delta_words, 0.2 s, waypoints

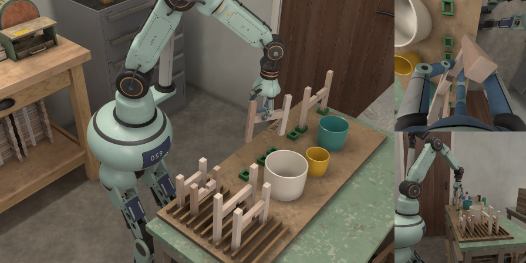R 220 915 1303, -9 99 -6, -38 2 93, 9, tips 0 -20 145, 6 6 142, -6 6 142. Base. Camera 1118, 0 61 80, 100 1 0

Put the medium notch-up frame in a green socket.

R right 40 down 11 away 18 tipaway 1 ccw 16 tipright 2 close 9t500526485i498482493m503482492 B500500500
